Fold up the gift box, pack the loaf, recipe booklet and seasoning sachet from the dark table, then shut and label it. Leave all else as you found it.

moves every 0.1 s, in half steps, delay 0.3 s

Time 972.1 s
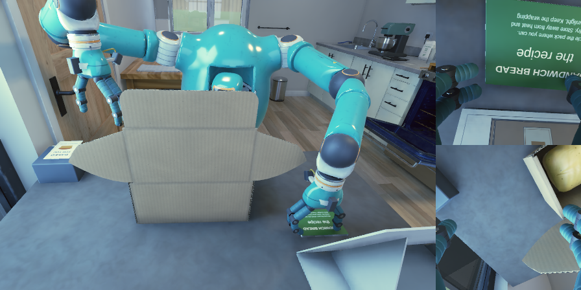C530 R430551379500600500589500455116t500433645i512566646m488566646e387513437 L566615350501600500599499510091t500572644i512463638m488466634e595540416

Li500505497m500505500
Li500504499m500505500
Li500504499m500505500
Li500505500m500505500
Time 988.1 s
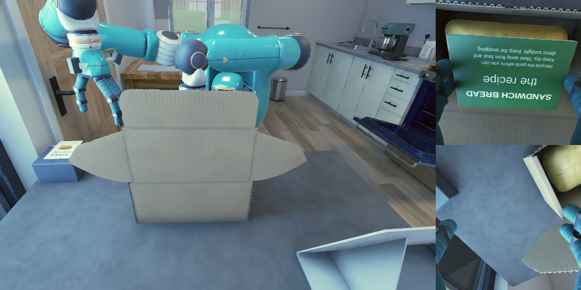C530 R430551379500600500589500455116t500433645i512566646m488566646e387513437 L487581375500600500600500507121t500571645i512433647m488433647e551523414

hold
hold
hold
L500498500t500496501i500504501m500504501
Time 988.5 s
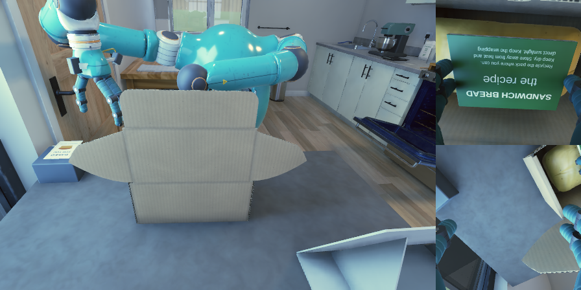C530 R430551379500600500589500455116t500433645i512566646m488566646e387513437 L487589375500600500600500507121t500571645i512433647m488433647e551526414

Lt500499500i500500501m500500501
L500494500t500502500i500498500m500498500
L503486501t500503500i500497500m500497500
L514450510t500504500i500496500m500496500
L531422521i500495500m500495500e544448493
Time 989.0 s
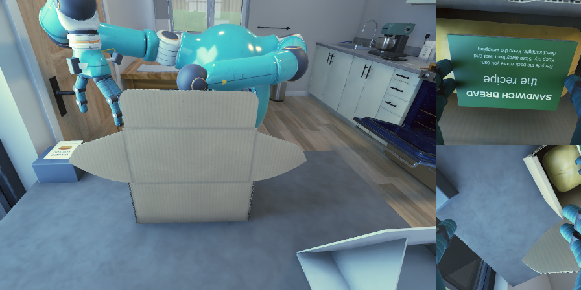C530 R430551379500600500589500455116t500433645i512566646m488566646e387513437 L487589375500600500600500507123t500572645i512432647m488432647e551525414

L559438536502504499500e581454490
L584474553502510499500t500500501
L600496560502516499500
L605498563500524500500
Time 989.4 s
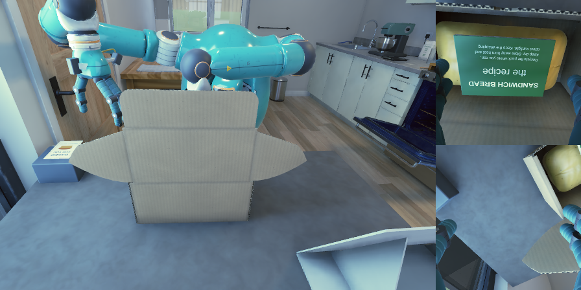C530 R430551379500600500589500455116t500433645i512566646m488566646e387512437 L492577378500600499600501506126t500576645i512427647m488427647e561517413

L606502566502528499500t500499500
L607502568502528499500e613494526
L605508569501528497500
L602516568501528497500
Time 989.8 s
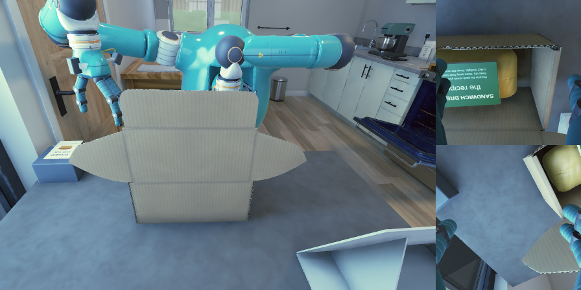C530 R430551379500600500589500455116t500433645i512566646m488566646e387513437 L513575391499600499600501492126t500576646i512426647m488426647e588517414

L597530570502528499500
L589546572502528499500
L583558573502518499500
L578562572
